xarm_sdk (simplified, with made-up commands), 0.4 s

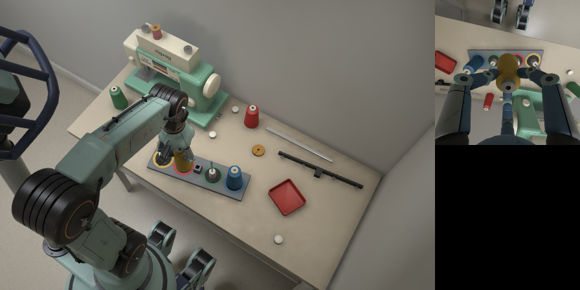R 273 25 245, 0 -2 -100, 30 96 -2, 34, tips 0 -25 145, 23 13 146, -21 12 145. Base. Camera -53 -358 1230, 36 28 -89, 56 -83 -3
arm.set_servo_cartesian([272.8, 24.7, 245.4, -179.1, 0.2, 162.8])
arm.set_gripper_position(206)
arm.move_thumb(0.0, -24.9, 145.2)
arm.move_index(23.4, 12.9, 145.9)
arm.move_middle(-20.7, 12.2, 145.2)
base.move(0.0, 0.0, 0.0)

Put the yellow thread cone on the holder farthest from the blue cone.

arm.set_servo_cartesian([288.2, 120.5, 250.8, -179.6, 0.3, 162.8])
arm.set_gripper_position(116)
arm.move_thumb(0.0, -11.0, 138.9)
arm.move_index(2.2, 1.9, 135.3)
arm.move_middle(-1.0, 2.8, 135.2)
base.move(0.0, 0.1, 0.0)
